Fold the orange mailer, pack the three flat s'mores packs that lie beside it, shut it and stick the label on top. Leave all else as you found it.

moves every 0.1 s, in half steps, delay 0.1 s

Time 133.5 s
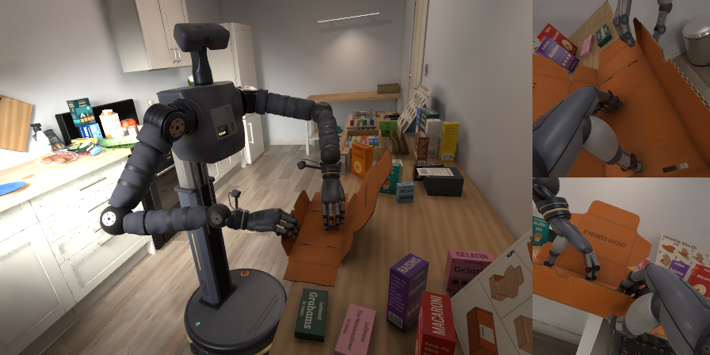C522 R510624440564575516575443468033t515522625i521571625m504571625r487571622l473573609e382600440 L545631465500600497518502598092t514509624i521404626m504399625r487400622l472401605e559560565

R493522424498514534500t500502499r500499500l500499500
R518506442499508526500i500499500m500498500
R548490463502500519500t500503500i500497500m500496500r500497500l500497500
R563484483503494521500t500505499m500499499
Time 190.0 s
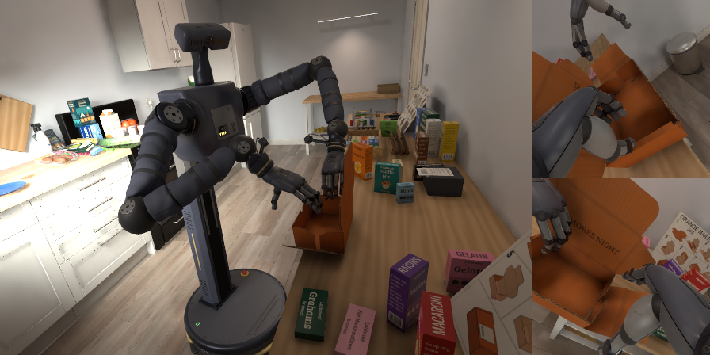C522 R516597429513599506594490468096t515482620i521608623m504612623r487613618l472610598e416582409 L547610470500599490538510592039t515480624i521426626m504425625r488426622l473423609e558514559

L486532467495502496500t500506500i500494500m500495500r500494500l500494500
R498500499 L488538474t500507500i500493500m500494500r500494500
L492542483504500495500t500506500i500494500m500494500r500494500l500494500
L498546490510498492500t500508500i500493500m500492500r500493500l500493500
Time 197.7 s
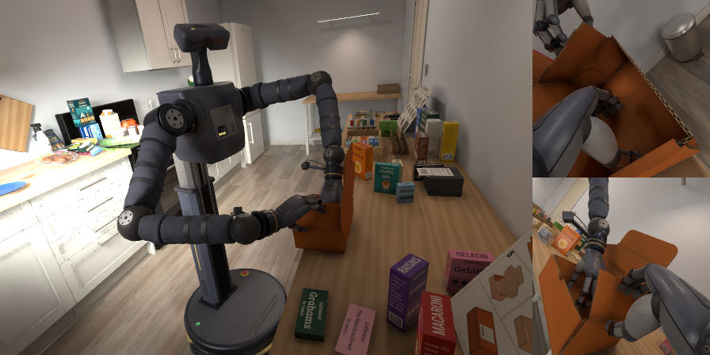C522 R525608430559571539559429540053t515513625i521580626m504581626r488582621l472583609e408593417 L545631461508600495539501592072t515498624i521411625m504412625r488410622l472408608e555527540

R528518502486470516500t500499500i500502499
R524514500483474518500 Lt500497501i500499500
R521512498479478521500 Lt500496501
R519512502477478520500t500501500m500499500l500499500 Lt500491500i500502500m500502500
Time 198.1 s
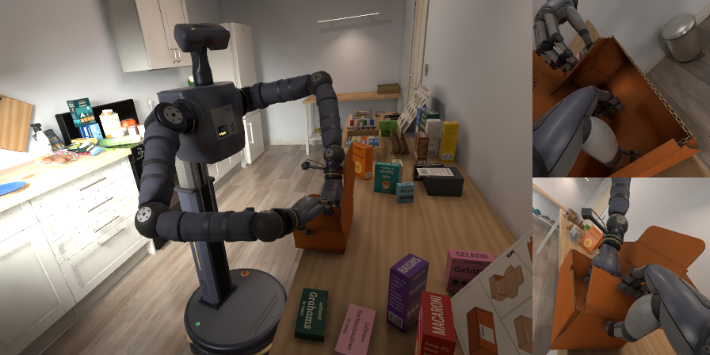C522 R529612431540581542555442560056t515512625i521583625m504582626r488582621l472584609e422590414 L545631461508600495539502592072t515498624i521412626m504411625r488410622l472408608e555527541

R519510502477478520500t500504500i500497501 Lt501489500i500503500
R519512502476480520500t500508500i500495501m500498500r500497500l500497500 Lt501488500
R518514499474480519500t501514498i500492500m500497499 Lt501490500
R517514497475480517500i500493499m500497499r500494500l500494500 Lt500492500i500503500
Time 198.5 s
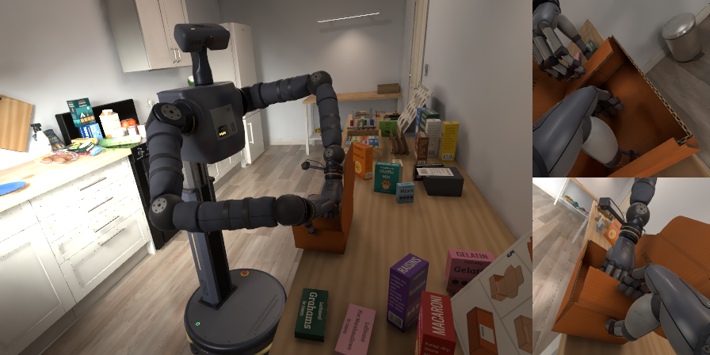C522 R532614431522592531551462577050t515515625i521580626m504580625r488580621l472582609e434584411 L545631461508600495539501592071t515497624i521411625m504412625r488410622l472408608e555527541

R517512497475480515500t500508499i500497500m500497500e550470497 Lt500495500i500502500m500499500
R516512499478482514500t499509499i500495500m500496500r500494500l500494500e545472498 Li500501500
R513510500485488509500t499509499i500495500m500495500 Lt500498501
Rt499508499r500496500l500496500 Li500499501m500499500
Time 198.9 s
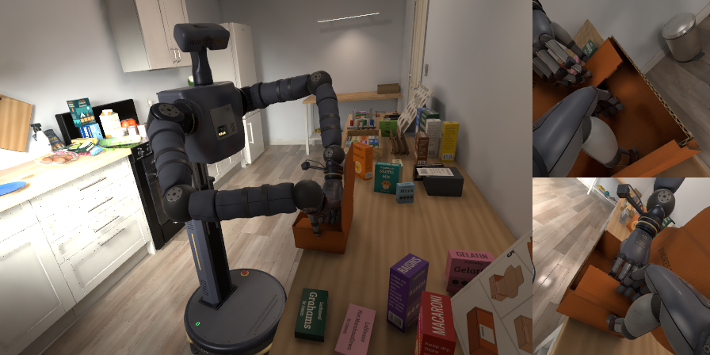C522 R533616430508598517543481588040t517521624i521575625m504577625r488574621l472576609e445578410 L545631461508600495539501592068t515495624i521412625m504412625r488410622l472408608e555527540

R506506501t498505499i500498499 L503520503t501499501
Rt498502500i499500500m500498500 Li500499500
Rt498500500i500501500 Lt501500500
R508512502494496504500t498505499i500499500m500498500
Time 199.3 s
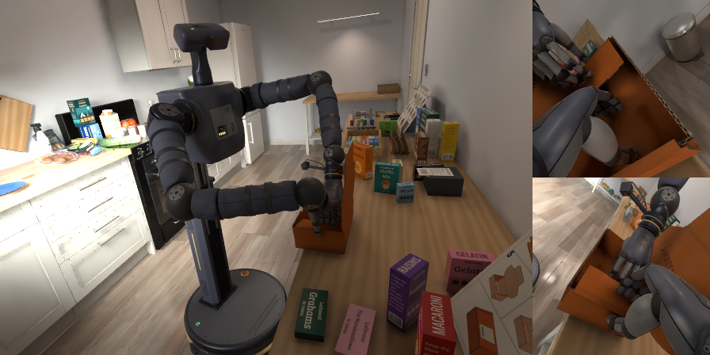C522 R534616430508599515542483589039t517521624i521573625m504576625r488571621l472573609e446577410 L545631461508600495539501592068t515495625i521412626m504411625r488410622l472408608e555527541

R508522502481490509500t499511498i500496500m500496500
R507528499475490511500t500518496i500492499m500495500 L501520503
R506528496480494511500t500514497i500495499m500497500
R504526495486496507500t500512498i500494499m500495500r500496500l500497500
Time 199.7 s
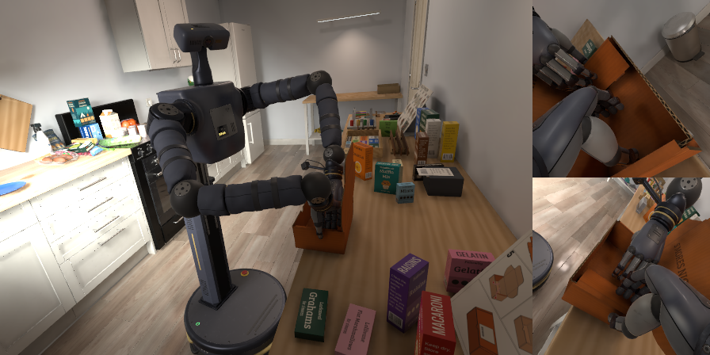C522 R534620429501600502537498593030t516526623i521570625m504572624r488571621l472573609e450575411 L545631461508600495539501592068t515495624i521412625m504411625r488410622l472408608e554527540

R503522497492498503500t500511498i500494499m500495499l500496500 L503520503
R503520497499498502500t500511497i499493499m500495499r500496500l500496500
R503516497504496500500t500513497i499493499m500495499r500497500l500497500
R503514499508496497500t501513497i499493499r500497500l500497500
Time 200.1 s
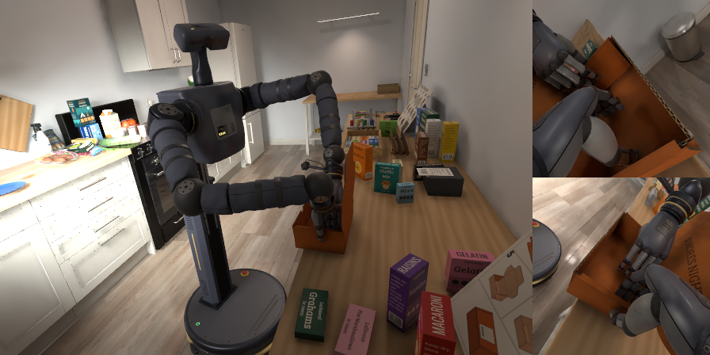C522 R534622428499600497535503594020t516531622i521565624m504567624r488567621l472569609e452575411 L545631461508600495539501592068t515495624i521412625m504411625r488410622l472408608e554527540

R503512499511496496500t501513497i500493499m500497500
R503512497516498494500t501515496i500493499m500497500r500497500l500497500
R503510497523500493500t501516495i500492498m500496500r500497500l500497500
R502508496527500490500t501517494i500490497m500495499r500497500l500497500
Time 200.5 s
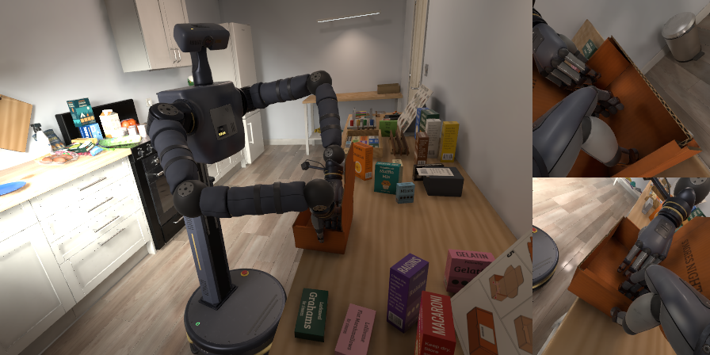C522 R533623427502600506533494594014t516535622i521563624m504564624r488564621l472566609e451576412 L545631461508600495539501592068t515495624i521412625m504411625r488410622l472408608e554527540

R502508496527500490500t501517494i500488496m500494498r500497500l500497500
R503508497523500493500t502518494i499487496m500493498r500497499
R504508502515500496500t502518493i499487495r500496499
R505508504503500499500t502519493i499487496r500496499
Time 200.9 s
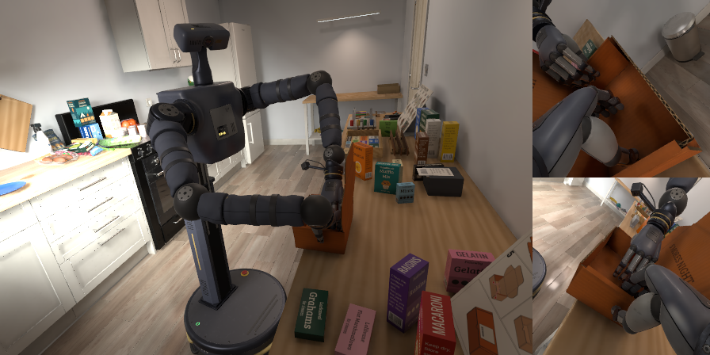C522 R533623427507598521532478592011t516537622i521562624m504562624r488562622l472563609e451579413 L545631461508600495540501592068t515495624i521412625m504411625r488410622l472408608e554527540

R506508505489500504500t502519492i500487495m500494497
R506510507479500508500t502519492r500496499
R506512507473500510500
R506514507473500512500
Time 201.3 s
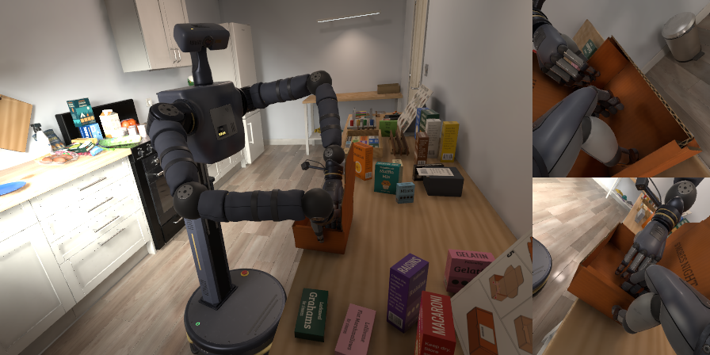C522 R533623427504599511532488594008t516537622i521561624m504561623r487560621l472562609e451578412 L545631461508600495539501592068t515495624i521412625m504411625r488410622l472408608e554527540

R506518507471502511500t502520492e507486494
R505518504477502507500i499489496
R504518502489500506500
R504518500496500505500
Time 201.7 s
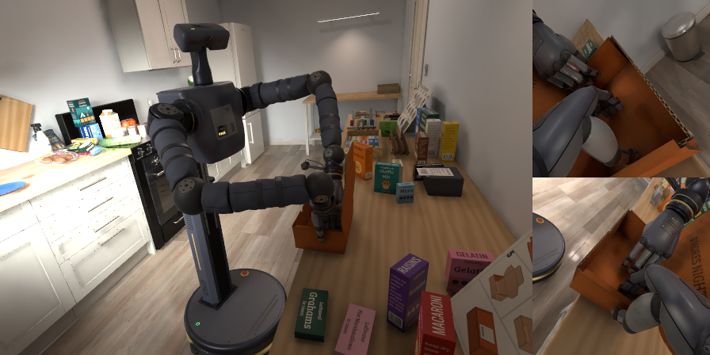C522 R533623427499600493533507594008t516536622i521559623m504559623r487559621l472562609e452574411 L545631461509600495539501592068t514494624i521412625m504411625r488410622l472408608e554527540

hold
R503518499
hold
hold
R503518497507500499500
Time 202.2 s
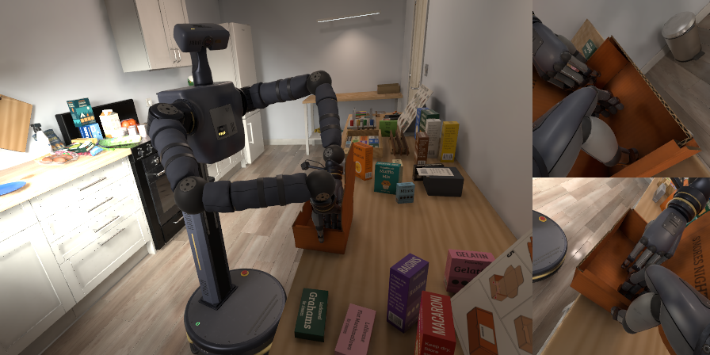C522 R533623427497600491533509594008t516536623i521559623m504559622r487559621l472562609e453574411 L545631461509600495539501592068t514495624i521412625m504411625r488410622l472408608e554527540

R503516495518500495500i499491497m500497499
R503514495524502491500
R504514495527502490500t502524490i500489497m500495499l500499500
R506512496527502490500
